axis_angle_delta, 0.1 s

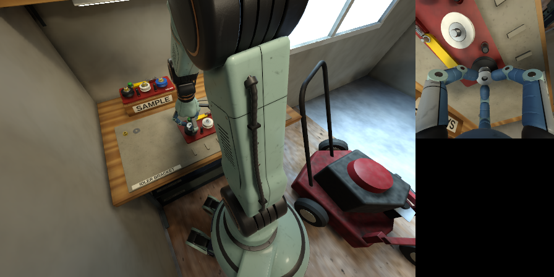R 274 -224 70, 0 0 -100, 10 100 0, 26, tips 0 -21 132, 18 11 132, -18 11 131. Base. Camera 10 144 574, 27 -54 -80, -90 -44 0

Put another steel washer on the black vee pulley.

position: 0.0 0.0 -0.4; gripper: 1.1; thumb: 0.0 0.5 -0.2; index: -0.6 -0.4 -0.3; middle: 0.6 -0.3 -0.3
base: 0.0 0.0 0.0
